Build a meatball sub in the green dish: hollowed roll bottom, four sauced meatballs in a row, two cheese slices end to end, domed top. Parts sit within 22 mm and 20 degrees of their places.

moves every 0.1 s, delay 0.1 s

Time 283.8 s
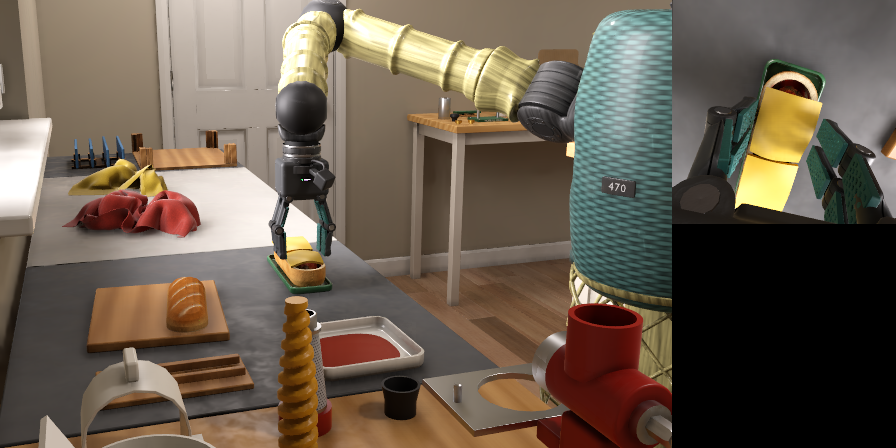C515 R487594565500600500404500471070e495503681

R498495496
R491483489
R482477480501501500500e495488481
R473483471501502500500e491488470
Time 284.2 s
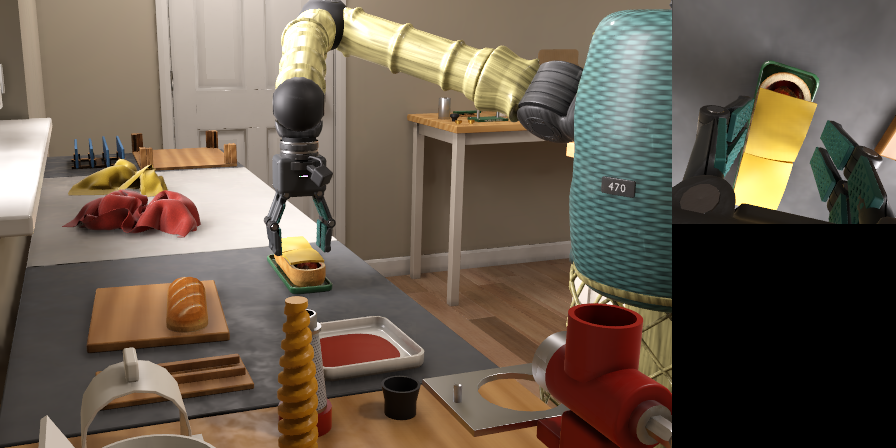C515 R484589562500600500404500471070e494499676

R467493465500502500500e489488462
R464499463500503500500e488491459
R464499463500503501500e489493458
R465499463499503501500e490496459
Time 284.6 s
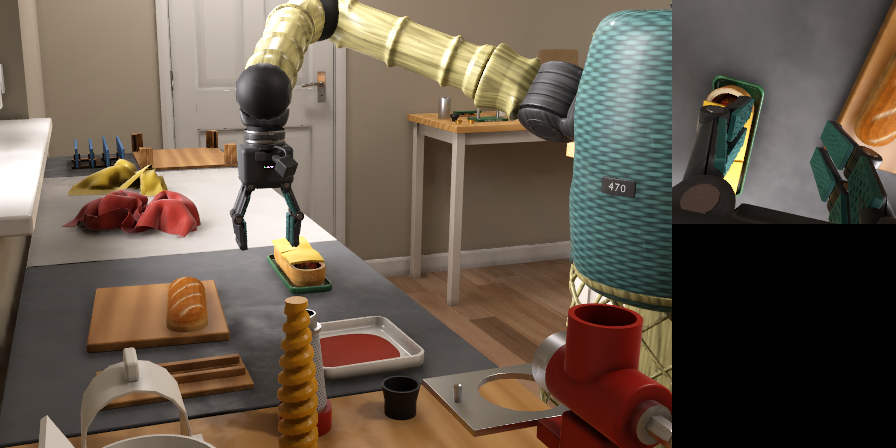C515 R470586546501600501403501475070e489495658

R466500463499503501500e491499459
R465501464500503501500e492500458
R465504465500503501500e492504458
R467510467e493507461
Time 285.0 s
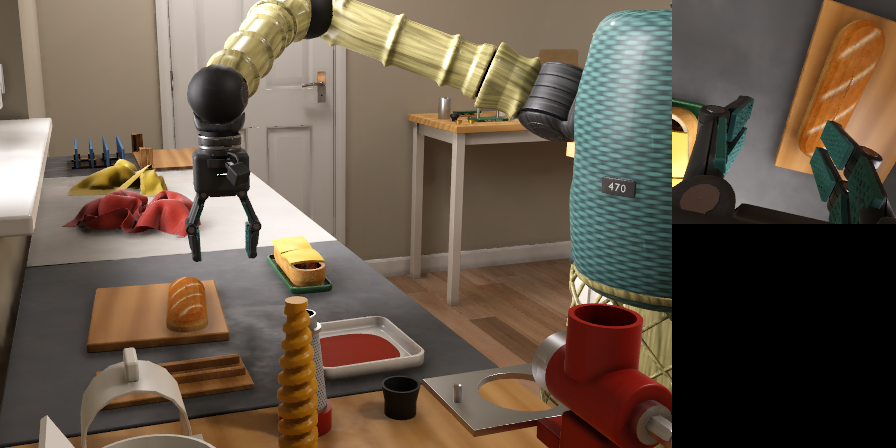C515 R455586530501600501402501480070e485496639

R475512474499502501500e494509468
R487507486
hold
hold
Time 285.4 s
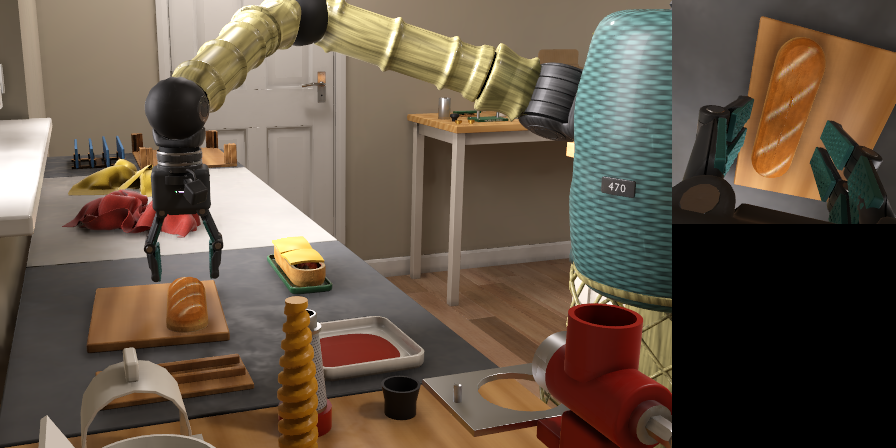C515 R446590521501600500402501482070e484498630

hold
R501516500500499500500
R502530500
R501529500
